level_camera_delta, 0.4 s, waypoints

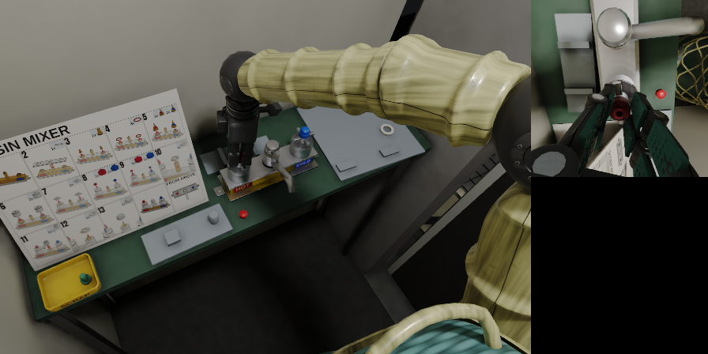R 0 700 511, -1 100 0, 12 1 -99, 22. Base. Camera 832, 7 84 54, 100 -8 0

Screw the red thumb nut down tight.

R500501500499546500490 B500500500
